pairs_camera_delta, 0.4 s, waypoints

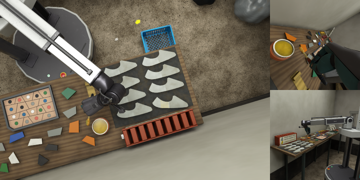R -209 82 1209, -26 -5 97, -79 58 -18, 0, tips 18 41 123, 20 51 120, 4 53 125, -13 55 118, -28 50 106. Base. Camera 2144, 0 -9 -100

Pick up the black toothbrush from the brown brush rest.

position x=-12 y=-51 z=+40 rotation rx=-18.7 ry=-2.8 rz=-17.9 thumb thumb_x=-2 thumb_y=+16 thumb_z=-8 index index_x=+0 index_y=-7 index_z=-3 middle middle_x=+1 middle_y=-11 middle_z=-6 ring ring_x=+0 ring_y=+1 ring_z=+0 little little_x=+0 little_y=+0 little_z=+0
